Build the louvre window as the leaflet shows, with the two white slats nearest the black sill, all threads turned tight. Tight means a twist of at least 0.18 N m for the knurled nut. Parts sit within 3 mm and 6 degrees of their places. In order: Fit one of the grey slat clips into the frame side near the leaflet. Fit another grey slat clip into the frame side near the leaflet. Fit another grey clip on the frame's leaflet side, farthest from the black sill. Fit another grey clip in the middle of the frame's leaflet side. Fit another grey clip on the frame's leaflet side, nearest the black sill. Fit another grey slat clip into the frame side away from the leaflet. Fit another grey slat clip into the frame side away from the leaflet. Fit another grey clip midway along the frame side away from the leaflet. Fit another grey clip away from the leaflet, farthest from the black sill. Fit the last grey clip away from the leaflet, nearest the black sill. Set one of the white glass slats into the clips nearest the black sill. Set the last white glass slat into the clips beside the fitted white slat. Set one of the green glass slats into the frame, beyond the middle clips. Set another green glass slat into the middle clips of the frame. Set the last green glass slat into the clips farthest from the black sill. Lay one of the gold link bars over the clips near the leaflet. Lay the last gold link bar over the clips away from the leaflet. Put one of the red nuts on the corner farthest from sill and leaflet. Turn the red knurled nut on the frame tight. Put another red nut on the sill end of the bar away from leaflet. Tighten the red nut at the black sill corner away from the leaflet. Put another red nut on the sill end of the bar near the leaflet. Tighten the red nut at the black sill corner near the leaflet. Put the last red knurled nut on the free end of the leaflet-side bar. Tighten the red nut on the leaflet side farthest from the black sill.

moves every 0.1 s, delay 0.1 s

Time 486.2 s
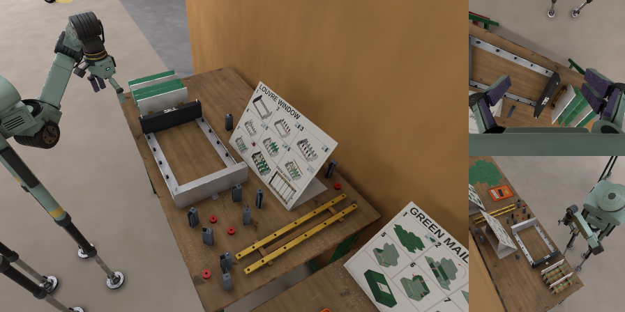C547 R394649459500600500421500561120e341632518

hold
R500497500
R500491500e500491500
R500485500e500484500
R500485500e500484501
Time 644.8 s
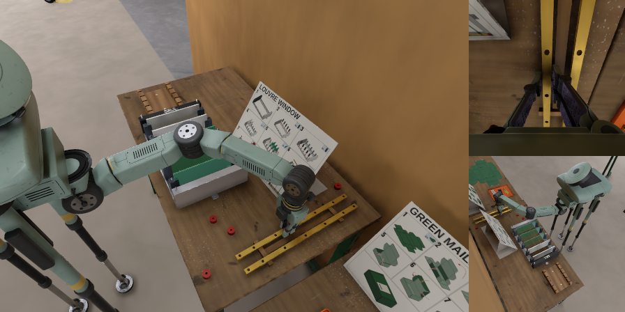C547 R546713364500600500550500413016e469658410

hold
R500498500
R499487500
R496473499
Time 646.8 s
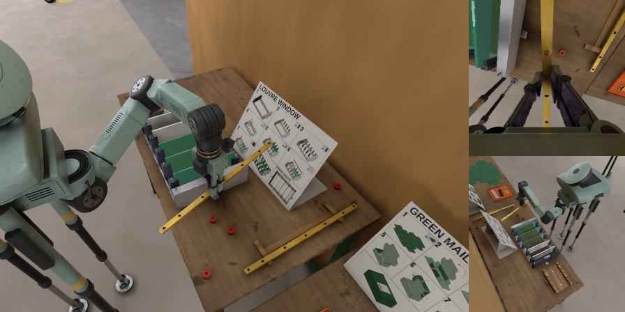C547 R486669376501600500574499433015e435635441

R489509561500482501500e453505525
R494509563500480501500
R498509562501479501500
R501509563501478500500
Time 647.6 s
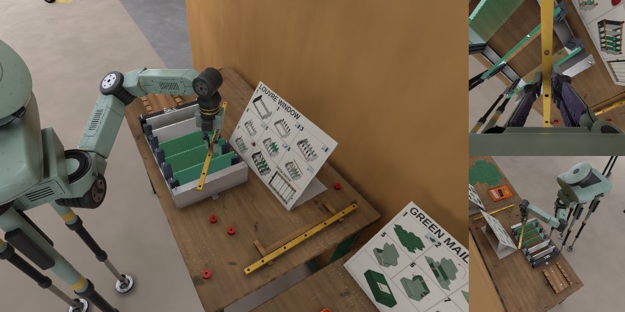C547 R484677427499600499599501489015e404641457

R511508560501471499500
R511508556501472500500
R510509549501475500500
R509510540501479500500
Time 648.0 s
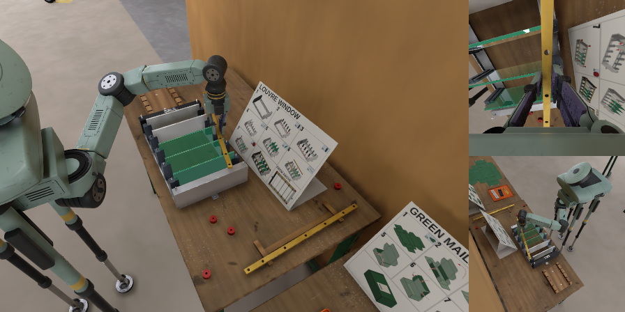C547 R489680452499600499595501530015e402642458

R507513524502487500500
R504514511501493500500
R502510502501498499500
hold
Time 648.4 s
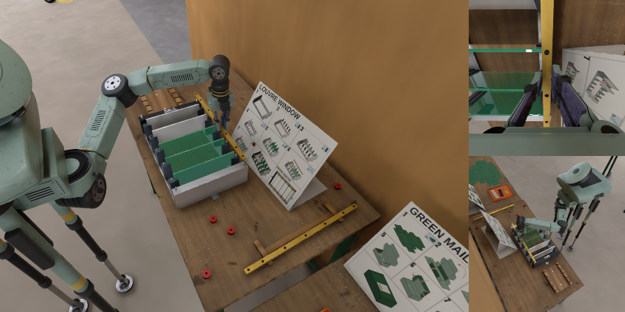C547 R491686461499600499589501546015e403644459

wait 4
R500499499
hold
hold
hold
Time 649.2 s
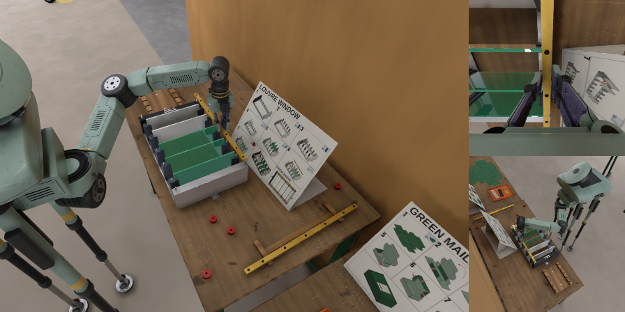C547 R491686461500600500589500546015e403644459

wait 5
R500504500501500501500
R500509501
R500512500
R500510500
R500506500
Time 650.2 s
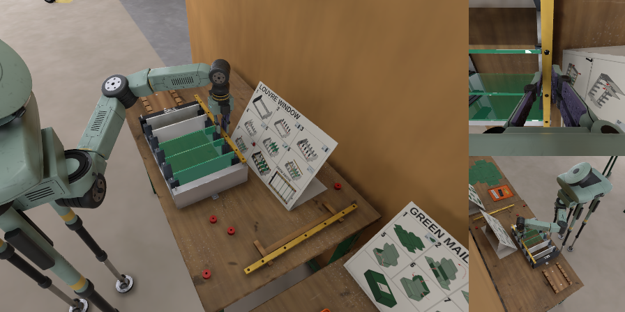C547 R491689461499600500589500546015e403646459

hold
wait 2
R500500500
R500502500
R500504500
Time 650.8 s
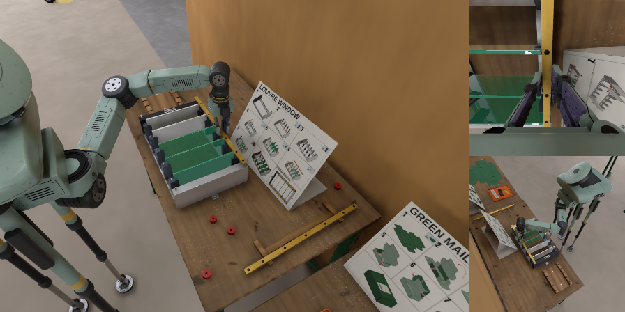C547 R491691461499600500589500546015e403646460

R500505500
R499505500
R499505500
R500505500
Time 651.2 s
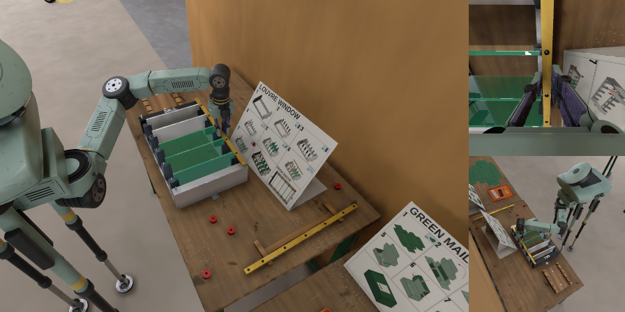C547 R491693461499600500589500546015e402647460

R500504500
R500503500500500499500
hold
hold
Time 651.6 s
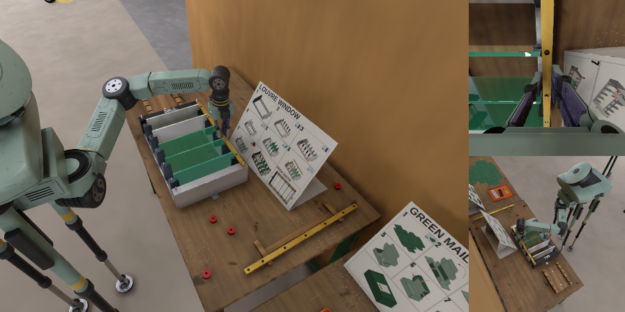C547 R491694461500600500589500546015e402648460

R500500500
hold
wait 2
R500500500500500500514
R500501500
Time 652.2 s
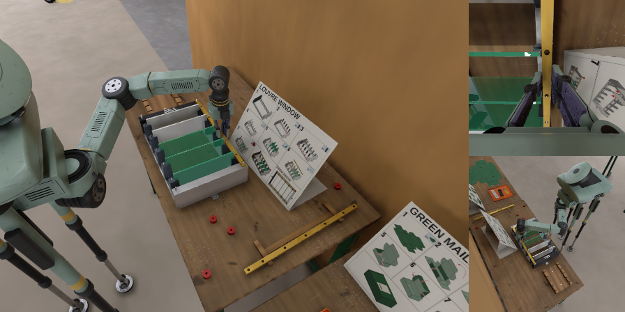C547 R491694461500600501589500546015e402648460

R500502500
hold
hold
hold
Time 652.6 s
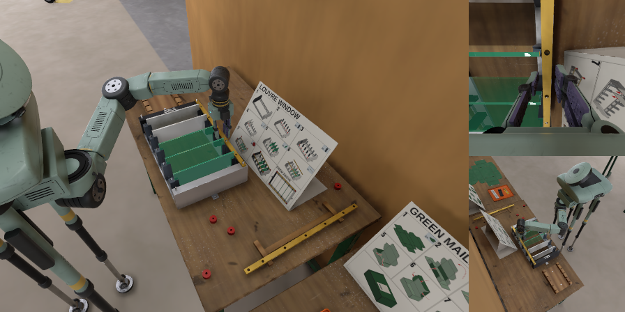C547 R491695461500600501589500546030e402648460

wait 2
R500499500
R500489500
R501477498500500500506
R509470485500506500500
R518471468500513500500
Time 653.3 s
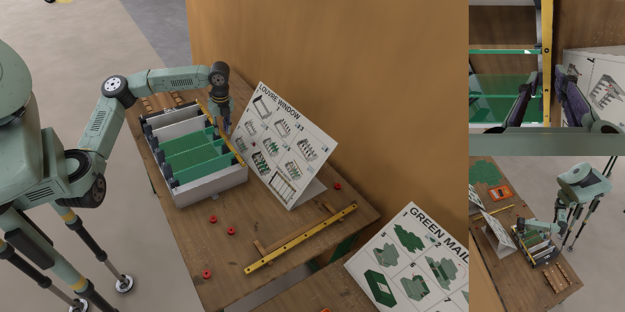C547 R491689460500600500589500545031e402646459

R527480455500518501500
R530491449500521501500
R532498446500522500500
R532500445499522500500
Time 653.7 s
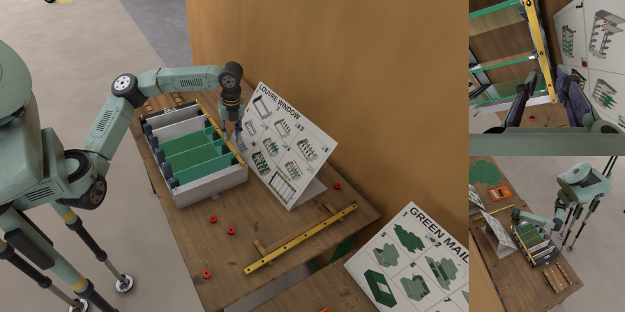C547 R502682441500600501598500520036e414642455

R531503446499521500500
R531506448500521500500e540506482
R532509446500522499500e541508480
R532510446500522499500e540508477
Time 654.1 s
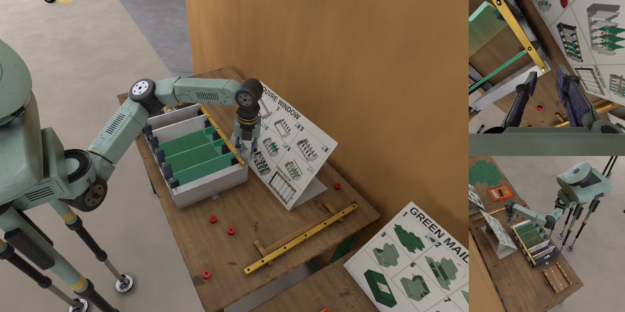C547 R515683418499600500599501488036e430642448

R531511447500522500500
R531511447500521500500
R531511447499521499500
R531511447499521499500
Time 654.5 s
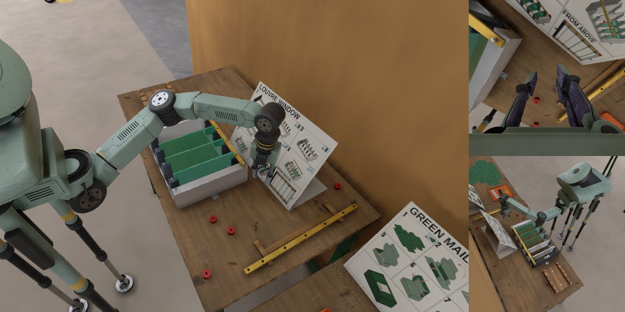C547 R528688396499600501591501458036e448645436

R531511447500522499500
R531511447500522499500
R531511448500521499500
R531511448500521499500
